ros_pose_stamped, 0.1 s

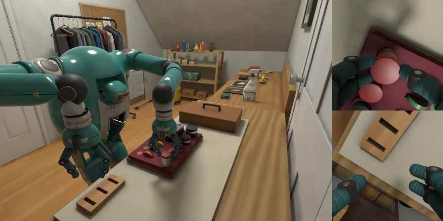R 380 -361 164, -1 0 -100, 78 62 0, 54, tips 0 -36 145, 12 35 146, -12 35 146. L 473 -103 96, 2 -2 -100, -92 -39 -2, 27, tips 0 22 144, 12 -22 146, -12 -24 146. Base. Camera 775 -608 508, -47 80 -37, 87 50 -2
right_pose: {position: {x: 0.3799, y: -0.3615, z: 0.1637}, orientation: {x: -0.435, y: -0.900, z: 0.001, w: 0.002}}
right_gripper: {position: 0.0537}
right_thumb: {thumb_x: 0.0000, thumb_y: -0.0358, thumb_z: 0.1450}
right_index: {index_x: 0.0115, index_y: 0.0351, index_z: 0.1464}
right_middle: {middle_x: -0.0115, middle_y: 0.0349, middle_z: 0.1463}
left_pose: {position: {x: 0.4733, y: -0.1031, z: 0.0960}, orientation: {x: -0.833, y: 0.553, z: -0.015, w: 0.000}}
left_gripper: {position: 0.0275}
left_thumb: {thumb_x: 0.0000, thumb_y: 0.0217, thumb_z: 0.1441}
left_index: {index_x: 0.0115, index_y: -0.0221, index_z: 0.1457}
left_middle: {middle_x: -0.0115, middle_y: -0.0236, middle_z: 0.1460}
base: {forward: 0.0000, left: 0.0000, turn_left: 0.000}

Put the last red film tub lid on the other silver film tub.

right_pose: {position: {x: 0.3797, y: -0.3614, z: 0.1633}, orientation: {x: -0.435, y: -0.900, z: 0.001, w: 0.003}}
right_gripper: {position: 0.0539}
right_thumb: {thumb_x: 0.0000, thumb_y: -0.0361, thumb_z: 0.1450}
right_index: {index_x: 0.0115, index_y: 0.0346, index_z: 0.1464}
right_middle: {middle_x: -0.0115, middle_y: 0.0344, middle_z: 0.1464}
left_pose: {position: {x: 0.4733, y: -0.1041, z: 0.0920}, orientation: {x: -0.833, y: 0.553, z: -0.014, w: 0.000}}
left_gripper: {position: 0.0125}
left_thumb: {thumb_x: 0.0000, thumb_y: -0.0078, thumb_z: 0.1300}
left_index: {index_x: 0.0115, index_y: 0.0014, index_z: 0.1369}
left_middle: {middle_x: -0.0115, middle_y: 0.0014, middle_z: 0.1371}
base: {forward: 0.0000, left: 0.0002, turn_left: 0.000}
